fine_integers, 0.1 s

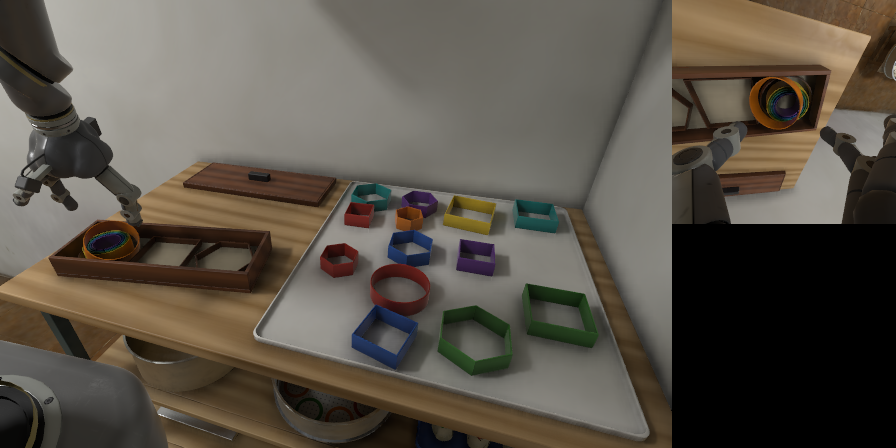R 493 293 121, 23 18 -96, -7 98 17, 101, tips 0 -63 176, 30 125 157, 0 61 178, -30 124 157. Base. Camera 15 -272 458, 82 21 -53, 24 -97 -2
49309,29297,12105,-656,28911,2584,10056,0,-6299,17601,3034,12465,15657,0,6087,17816,-3034,12429,15721,0,0,0

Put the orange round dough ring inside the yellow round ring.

49348,28652,12408,-2762,28485,3324,10121,0,-6346,17597,3034,12457,15666,0,6123,17815,-3034,12435,15715,-15,0,-1
